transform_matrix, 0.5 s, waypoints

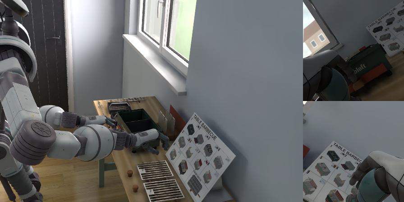R 645 -459 187, 61 -2 -79, 79 -3 61, 24, tips 22 36 153, 30 80 155, 6 81 155. L 499 -84 79, 58 0 -81, -81 0 -58, 40, tips 22 -28 153, 30 -88 155, 6 -89 155. Base. Camera 43 -1601 1053, 38 82 -43, 92 -39 7
right matrix: 0.037 0.791 0.611 0.645 0.999 -0.027 -0.025 -0.459 -0.003 0.611 -0.791 0.187; gripper: 0.024; thumb: 0.022 0.036 0.153; index: 0.030 0.080 0.155; middle: 0.006 0.081 0.155
left matrix: -0.002 -0.811 0.585 0.499 -1.000 0.004 0.001 -0.084 -0.003 -0.585 -0.811 0.079; gripper: 0.040; thumb: 0.022 -0.028 0.153; index: 0.030 -0.088 0.155; middle: 0.006 -0.089 0.155
base: 0.000 0.000 0.000

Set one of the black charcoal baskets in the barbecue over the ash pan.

right matrix: 0.037 0.791 0.610 0.645 0.999 -0.027 -0.025 -0.459 -0.003 0.611 -0.792 0.186; middle: 0.005 0.080 0.155
left matrix: -0.173 -0.815 0.553 0.515 -0.984 0.161 -0.071 -0.045 -0.031 -0.557 -0.830 0.109; gripper: 0.028; thumb: 0.022 -0.035 0.153; index: 0.030 -0.083 0.155; middle: 0.006 -0.083 0.154
